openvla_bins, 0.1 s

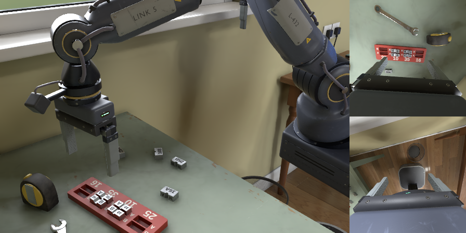R 272 -311 1111, 1 90 45, 84 -25 48, 110. L -158 76 628, 1 90 44, -78 -27 56, 110. Camera 474, -1 -89 -45

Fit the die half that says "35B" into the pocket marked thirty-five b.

done
